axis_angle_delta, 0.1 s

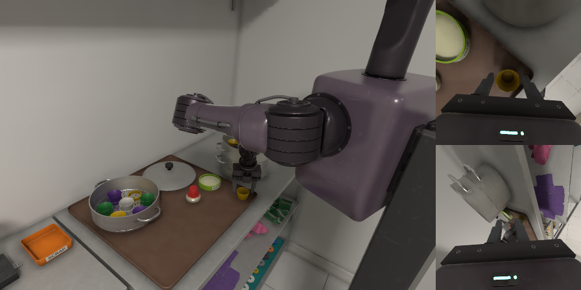R 359 -281 151, 62 58 -53, -71 12 -70, 28. L 440 -19 45, 14 -10 -99, -57 -82 0, 63. Base. Camera -195 572 676, 73 -51 -45, -55 -83 6

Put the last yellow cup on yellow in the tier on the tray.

right position: 0.0 0.0 0.0
left position: 0.0 0.1 -0.9; gripper: 4.8
base: 0.0 0.0 0.0
